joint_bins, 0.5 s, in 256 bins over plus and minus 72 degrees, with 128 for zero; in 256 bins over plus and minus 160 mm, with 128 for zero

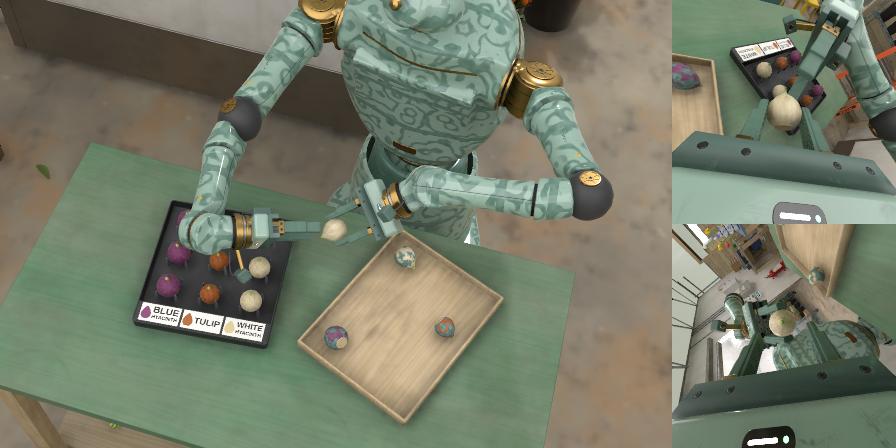R joints 94 12 -60 38 -90 134 -26, 588 -42 183, -56 80 -21, -17 -36 -92, 60. L joints 123 40 -104 121 -132 37 70, 557 2 177, 50 -69 -53, -57 -72 40, 43. Torso joints 185. Base. Camera 1446 366 1739, -49 -20 -85, -43 90 3

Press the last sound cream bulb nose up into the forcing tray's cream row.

113 131 142 155 136 102 159 140 128 128 128 128 128 128 128 85 128 128 128 128
